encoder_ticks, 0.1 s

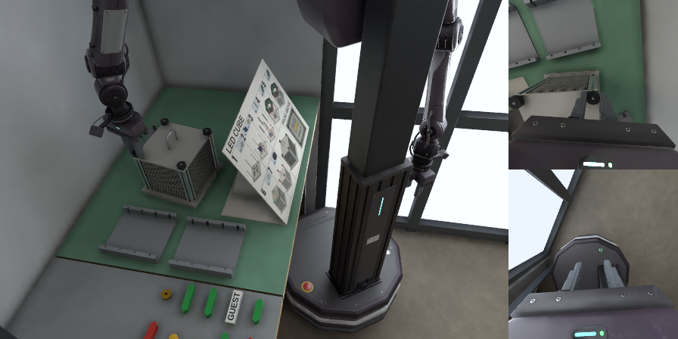R joints -2 16 -128 28 11 -16 -146, -40 -259 592, 0 0 -100, -100 0 0, 40. L joints 32 109 -92 96 -31 11 -152, 162 616 987, 0 0 -100, 81 58 0, 23. Torso joints 938. Base. Camera -733 555 1724, 66 -21 -72, -38 -92 -8
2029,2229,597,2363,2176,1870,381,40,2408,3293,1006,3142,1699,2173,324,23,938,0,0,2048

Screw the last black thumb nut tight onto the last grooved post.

2029,2229,597,2364,2176,1870,381,40,2408,3293,1006,3142,1697,2175,322,33,938,0,0,2048
